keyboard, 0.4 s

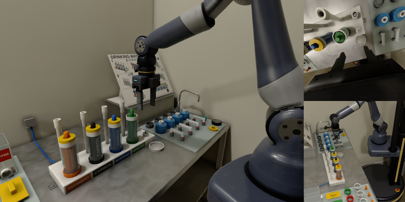R -19 219 627, 0 100 -1, 67 0 74, 60. Base. Camera 418, 0 31 95, 100 -1 0

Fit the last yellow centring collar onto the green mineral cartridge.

> d91 f36 w45
